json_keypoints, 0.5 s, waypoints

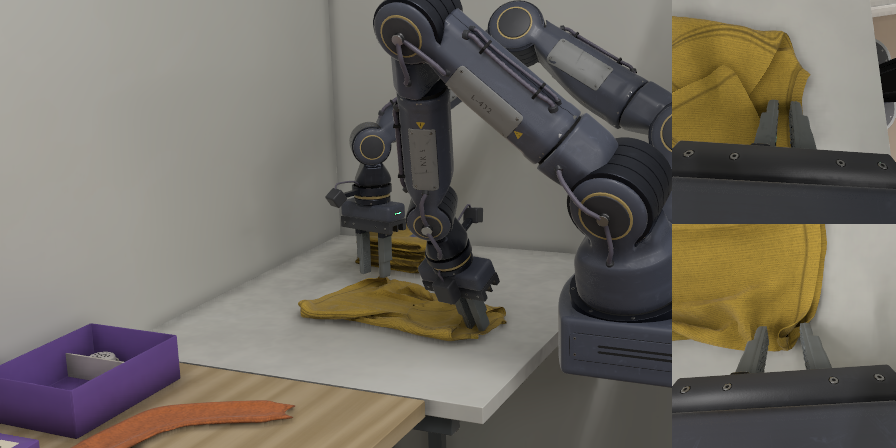R 577 -102 820, 1 0 -100, 97 -23 1, 34. L 329 41 797, -10 -45 -89, -97 23 0, 12. Base. Camera -307 1589 1362, 48 -85 -23, -87 -48 -5
{"right": {"points": [576.3, -102.2, 939.7, 550.9, -96.2, 819.4, 603.7, -108.6, 819.9]}, "left": {"points": [341.2, 95.0, 902.9, 313.2, 44.2, 796.6, 344.3, 36.9, 796.7]}, "base": [0.0, 0.0, 0.000]}

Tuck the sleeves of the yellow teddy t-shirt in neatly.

{"right": {"points": [575.6, -102.1, 917.2, 550.0, -96.1, 797.1, 602.8, -108.5, 797.4]}, "left": {"points": [340.5, 94.9, 900.6, 312.1, 44.4, 794.3, 343.1, 37.2, 794.2]}}
